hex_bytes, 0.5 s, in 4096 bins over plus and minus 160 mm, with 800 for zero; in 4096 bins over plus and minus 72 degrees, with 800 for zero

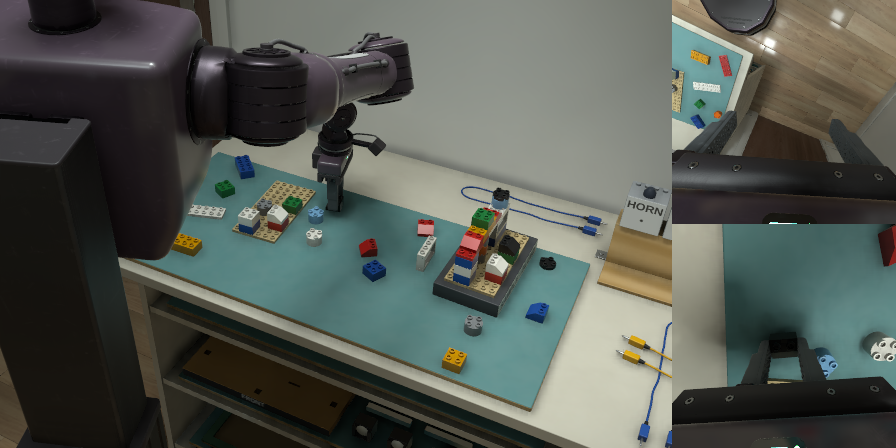R 7 952 1342, 0 100 -1, -25 -1 -97, 30. L -606 535 1281, 0 100 0, -99 0 13, 110. Base. Camera 991, 0 60 80, 100 -1 0

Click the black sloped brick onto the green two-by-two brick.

78382D67680180367AFFF800800800800800800000800800800
